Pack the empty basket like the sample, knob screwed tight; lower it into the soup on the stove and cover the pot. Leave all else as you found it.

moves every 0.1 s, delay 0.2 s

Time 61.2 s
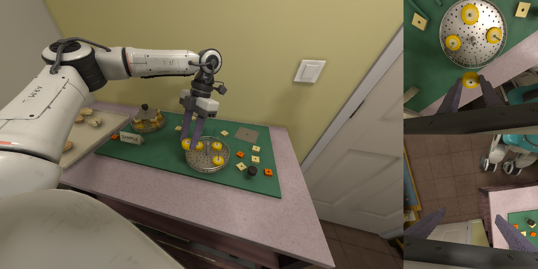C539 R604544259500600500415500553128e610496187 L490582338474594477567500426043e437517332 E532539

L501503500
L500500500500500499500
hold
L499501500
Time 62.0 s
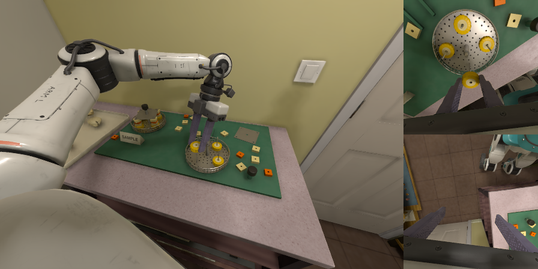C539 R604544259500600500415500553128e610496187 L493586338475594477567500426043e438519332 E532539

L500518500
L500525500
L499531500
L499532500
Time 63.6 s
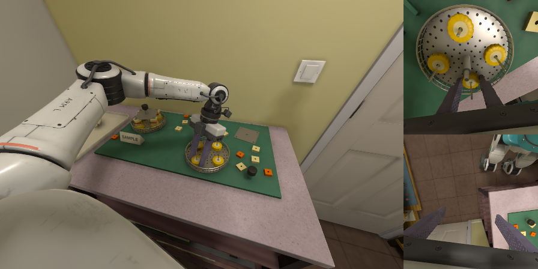C539 R604544259500600500415500553128e610496187 L493604338474594477567500426043e439527334 E532539

hold
hold
L500499500
L500491500
L501480500e499489498
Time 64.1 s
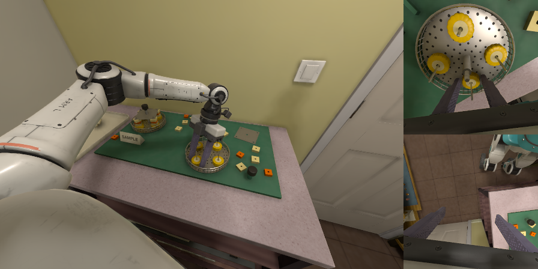C539 R604544259500600500415500553128e610496187 L493605338474594477567500426052e439527334 E532539

L501465501e498481496
L502455504501500499500
L512460515503500496500
L521472528505501494500
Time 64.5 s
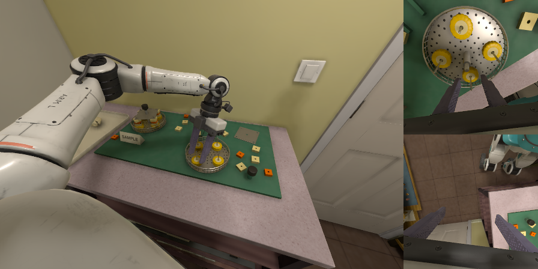C539 R604544259500600500415500553128e610496187 L493593338475594477567500426052e438520333 E532539

L528489538508502492500
L533502543509501490500
L534509545509501489500
L534510546510502489500
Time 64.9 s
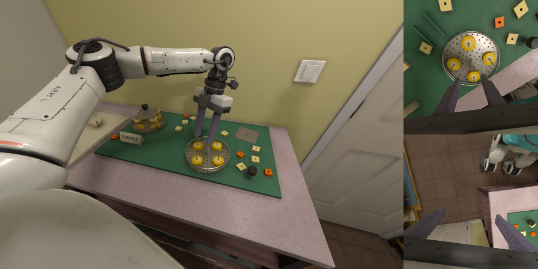C539 R604544259500600500415500553128e610496187 L501583349483597485566500425052e443517332 E532539

L534510546511502490500
L533511545511501490500
L531517542510501490500
L526525536508501491500
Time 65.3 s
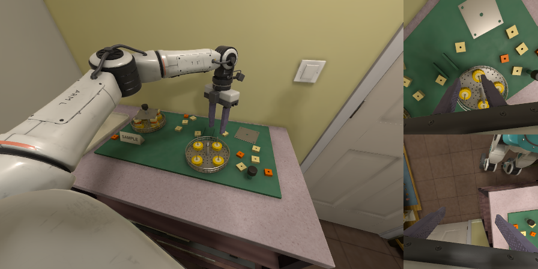C539 R604544259500600500415500553128e610496187 L518587371500600500565500424052e455522332 E532539

L516527522505501494500
L507523510503501497500
L503513503
L501505500
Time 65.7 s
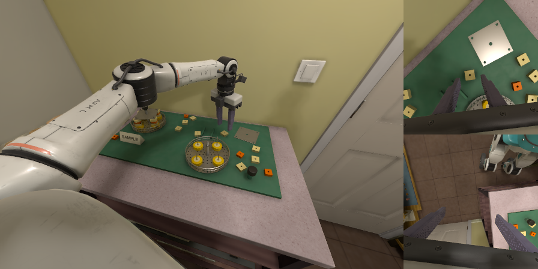C539 R604544259500600500415500553128e610496187 L528597383511599508564499423052e460529332 E532539

hold
hold
L499508501
L499515502500499500500
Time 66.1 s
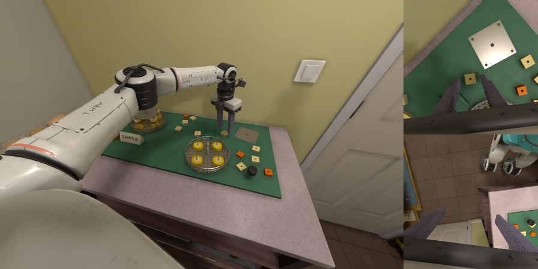C539 R604544259500600500415500553128e610496187 L528599383512599509563500423052e460529333 E532539

L499518502e501504500
L500515501e501504500
L501509500e501504500
hold
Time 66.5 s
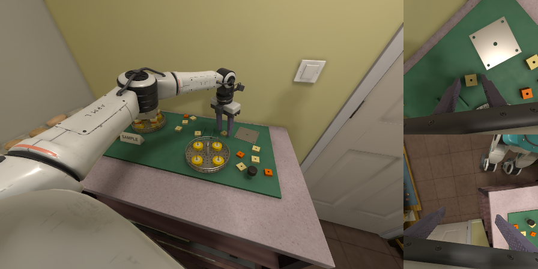C539 R604544259500600500415500553128e610496187 L528605384511599509564500423052e460532333 E532539

hold
hold
L500500500500500500474
hold
hold
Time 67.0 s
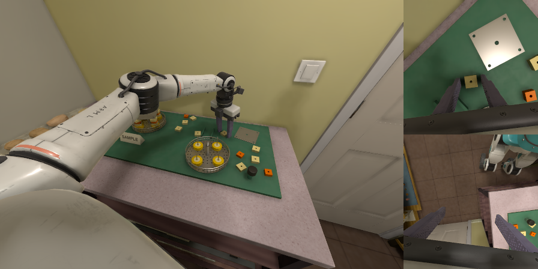C539 R604544259500600500415500553128e610496187 L528607384511599509564500423052e460532333 E532539

hold
hold
hold
L500498499
L499492498
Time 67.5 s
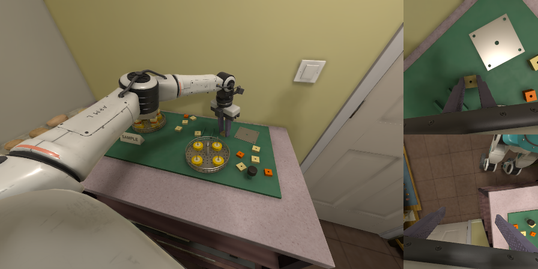C539 R604544259500600500415500553128e610496187 L528607384511599509564500423029e460532333 E532539

L498484496501500500496
L493475486500499500500
L488470474
L485469467499498500500
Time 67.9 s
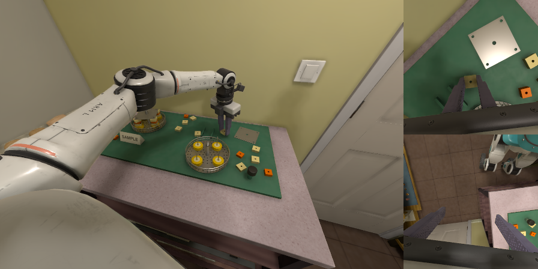C539 R604544259500600500415500553128e610496187 L526600381511599510564501424029e456528333 E532539

L483471464499498500500
L483472464499498500500
L484476466499498501500
L488488475
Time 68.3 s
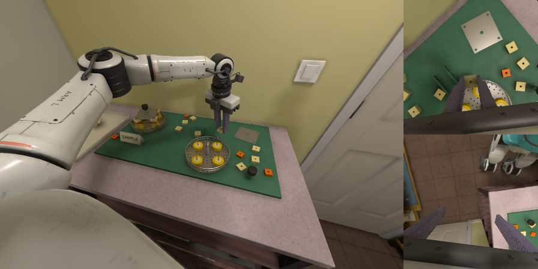C539 R604544259500600500415500553128e610496187 L519587366512599511567500425029e441520333 E532539

L493501485
L497505494499499500500
hold
hold
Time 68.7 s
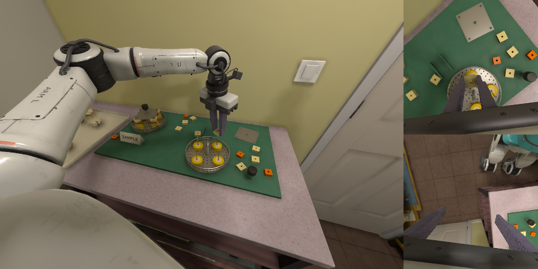C539 R604544259500600500415500553128e610496187 L516585358511599510568500426029e436518332 E532539

hold
L500505499
L500511499
L500513500
L500513501
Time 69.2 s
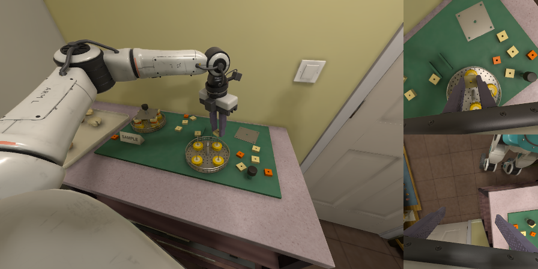C539 R604544259500600500415500553128e610496187 L516586358511599510568500426029e436519332 E532539

L500516500e501503501
L500522500
L499529500
L499535500
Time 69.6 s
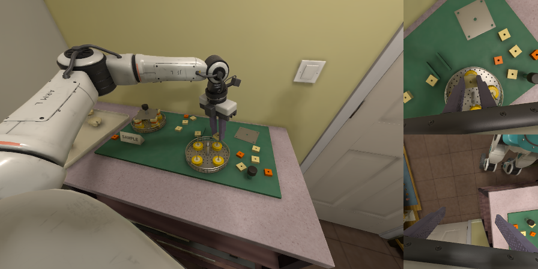C538 R605544259500600500415500553128e611496187 L516590359512599511568500427029e436520333 E532539

L499531499
L499526499
L500520499
hold
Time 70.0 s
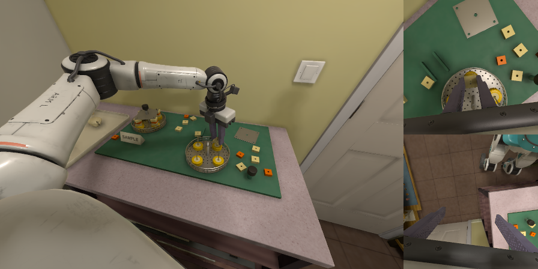C538 R605544259500600500415500553128e611497187 L516598359512599511568500427029e436523334 E532539

hold
hold
L500516499
L500520499
L500522499
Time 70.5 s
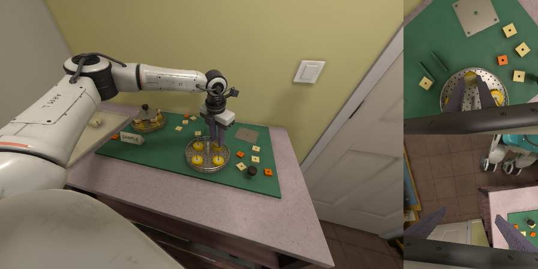C538 R605544259500600500415500553128e611496187 L516599359512599511568500427029e436524334 E532539

L500520499
L500511499
L499505499
L500504499
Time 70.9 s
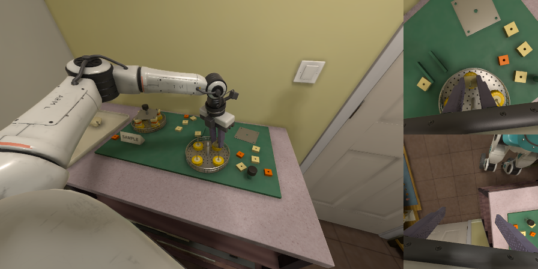C538 R605544259500600500415500553128e611497187 L516601359512599511568500427029e436525334 E532539

L500503499
hold
hold
L500503499499500500510
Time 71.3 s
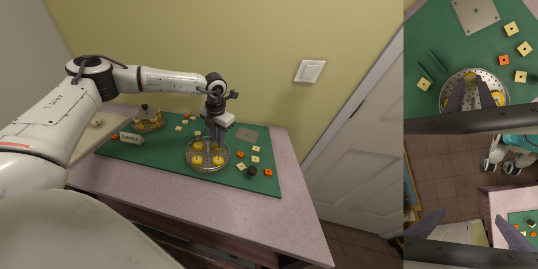C539 R604544259500600500415500553128e610496187 L516601359511599511568500427029e436524333 E532539

L500503499499500500509
hold
L500501500
L500500500
L500492500
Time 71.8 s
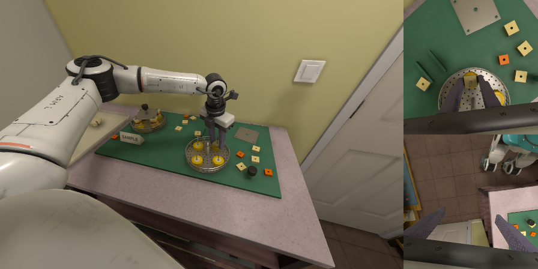C539 R604544259500600500415500553128e610496187 L516601358511599510568500427038e436524333 E532539

L500482500
L498467502
L493460506500498501500
L480471515499494501500e491487496
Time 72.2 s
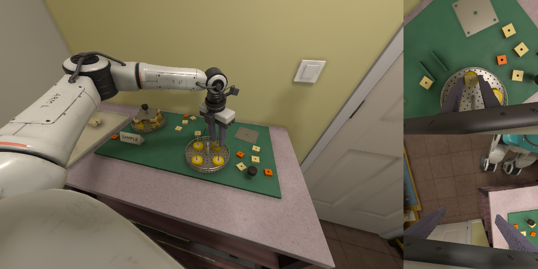C539 R604544259500600500415500553128e610496187 L515593359511599510568500427038e435522333 E532539

L468489524497491502500
L461504529496489502500
L460513529497489502500
L461515530498489502500
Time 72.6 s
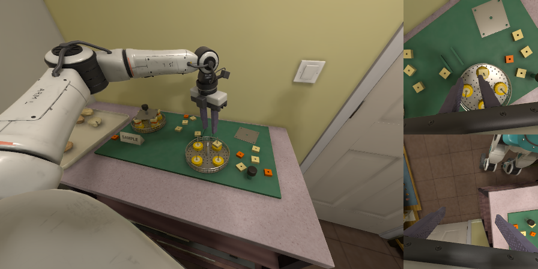C539 R604544259500600500415500553128e611496187 L503587368508599507577499436038e430520331 E532539

L462514530497489502500
L461515529497489503500
L461515529498489503500
L462515528498489502500
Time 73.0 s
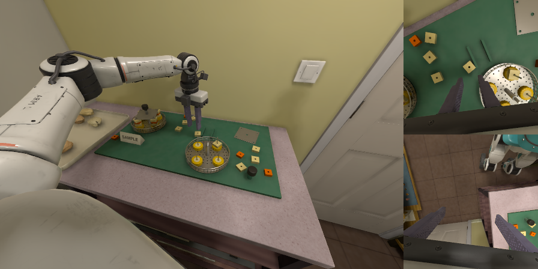C539 R604544259500600500415500553128e610496187 L486593381504600504586499449038e425524331 E532539

L464514527498490502500
L472511521498492502500
L482507514499495501500
L491503507500497501500
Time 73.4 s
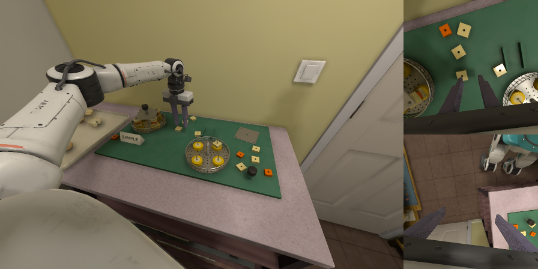C539 R605544259500600500415500553128e611496186 L471599393501600500593499463038e426528332 E532539

hold
hold
hold
L500500500500500500504
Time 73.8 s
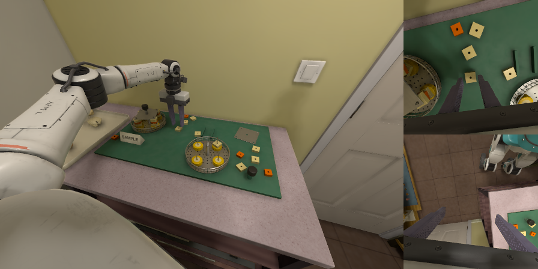C539 R604544259500600500415500553128e610496187 L469600394500600500594500466038e427529333 E532539

hold
L500501500
L500508500
L500514501501501500500
L500517501e500502500
L500515500e501502501
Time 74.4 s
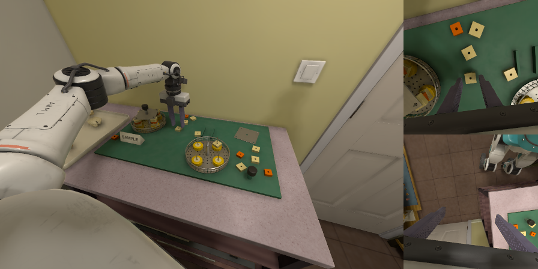C539 R604544259500600500415500553128e610496187 L469603395500600500594500465042e426530333 E532539

L501508500
L500503500
hold
hold
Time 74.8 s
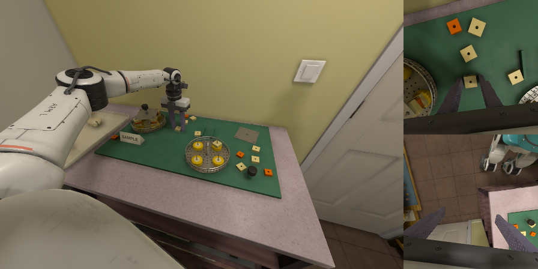C539 R604544259500600500415500553128e610496187 L469607395500600501594500465042e427531333 E532539

L500500500500500500484
hold
hold
hold
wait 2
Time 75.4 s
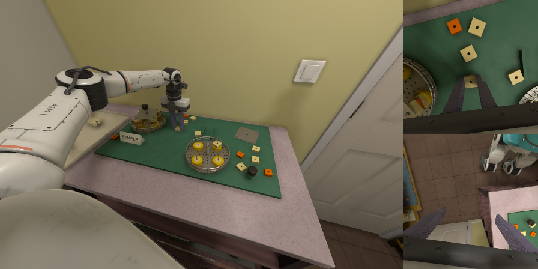C539 R604544259500600500415500553128e610496187 L469607395500600501594500465029e427531333 E532539

L500498500500500500496
L501490497
L504482492500502500500
L511478477500506500500
L518479462499509500500
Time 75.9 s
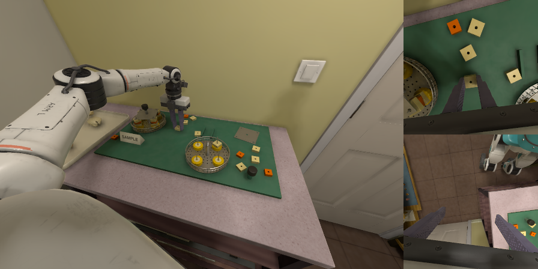C539 R604544259500600500415500553128e610496187 L469603393500600501593500464029e425529332 E532539

L520481454499510500500
L521483452499511500500
L522483452499512500500
L522483452499512500500
